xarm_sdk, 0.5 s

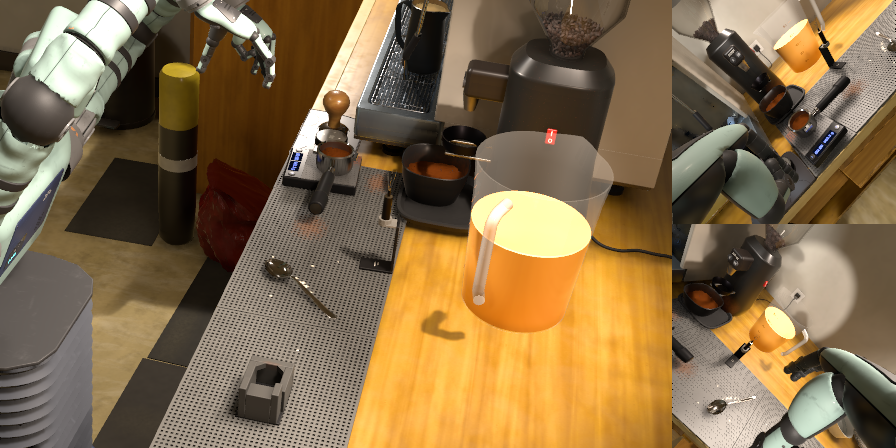R 487 5 353, 0 0 -100, 100 0 0, 81, tips 13 -10 103, 18 89 104, 3 90 105. L 424 390 175, -1 -7 -100, -100 8 0, 0, tips 18 -37 68, 14 -41 105, 5 -37 62. Camera 843 -1386 1050, -11 83 -55, 98 19 9
right.set_servo_cartesian([487.2, 5.2, 353.5, -179.9, -0.1, 90.0])
right.set_gripper_position(850)
right.move_thumb(12.6, -10.3, 103.3)
right.move_index(17.8, 89.0, 104.3)
right.move_middle(3.4, 89.6, 105.3)
left.set_servo_cartesian([424.0, 390.2, 175.1, 179.9, -3.9, -94.6])
left.set_gripper_position(0)
left.move_thumb(17.9, -37.3, 67.7)
left.move_index(14.3, -40.6, 104.8)
left.move_middle(5.0, -36.7, 62.5)

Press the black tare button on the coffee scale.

right.set_servo_cartesian([487.3, 5.8, 353.5, -179.9, -0.1, 90.0])
left.set_servo_cartesian([470.1, 348.8, 141.7, 182.1, -4.5, -100.0])
left.move_thumb(17.4, -36.8, 67.0)
left.move_index(14.1, -40.4, 104.9)
left.move_middle(5.2, -36.1, 62.9)
